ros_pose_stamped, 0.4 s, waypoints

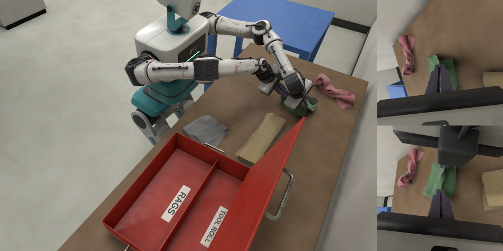R 552 202 68, 51 48 -72, -12 -78 -61, 2. L 646 188 66, 24 57 -79, -11 -79 -60, 4. Base. Camera 704 -803 904, -38 53 -76, 81 59 1
right_pose: {position: {x: 0.5523, y: 0.2019, z: 0.0682}, orientation: {x: -0.916, y: 0.141, z: -0.232, w: 0.297}}
right_gripper: {position: 0.0020}
left_pose: {position: {x: 0.6461, y: 0.1879, z: 0.0659}, orientation: {x: -0.941, y: 0.092, z: -0.098, w: 0.312}}
left_gripper: {position: 0.0037}
base: {forward: 0.0000, left: 0.0000, turn_left: 0.000}

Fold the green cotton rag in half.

right_pose: {position: {x: 0.5541, y: 0.1592, z: 0.0393}, orientation: {x: -0.928, y: 0.135, z: -0.232, w: 0.258}}
right_gripper: {position: 0.0000}
left_pose: {position: {x: 0.6479, y: 0.1457, z: 0.0370}, orientation: {x: -0.953, y: 0.092, z: -0.094, w: 0.272}}
left_gripper: {position: 0.0027}
base: {forward: -0.0001, left: 0.0000, turn_left: 0.000}
